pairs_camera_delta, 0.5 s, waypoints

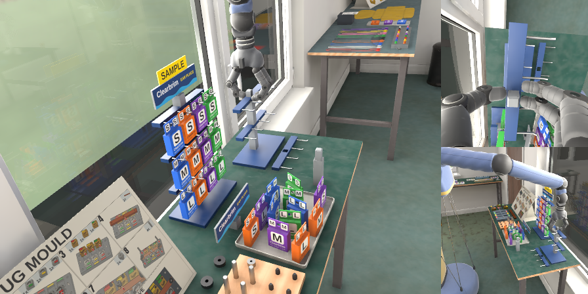R 104 -168 1217, 13 87 48, 88 11 -45, 24, tips 0 -25 158, 15 21 160, -15 21 160. Base. Camera 692, -13 -86 -50

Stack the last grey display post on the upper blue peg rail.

position x=+0 y=+0 z=+0 grip=+8 thumb thumb_x=+0 thumb_y=-2 thumb_z=+0 index index_x=+0 index_y=+5 index_z=+0 middle middle_x=+0 middle_y=+5 middle_z=+0 | base forward=+0 left=+0 turn_left=+0.0
